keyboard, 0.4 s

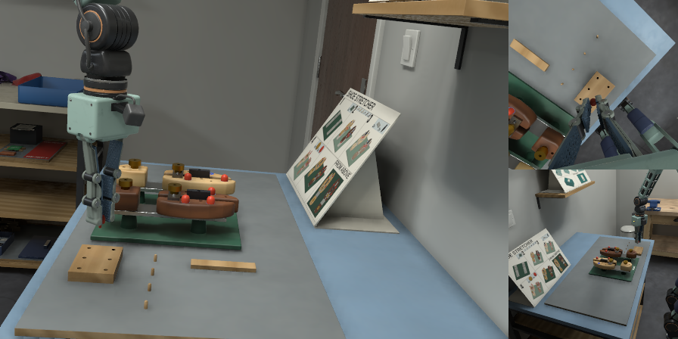R -209 318 887, 0 100 0, -52 0 -85, 13. Base. Camera 1229, 3 25 97, 99 -10 0

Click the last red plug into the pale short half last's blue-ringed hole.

> d40 r28 w93 e12 x13
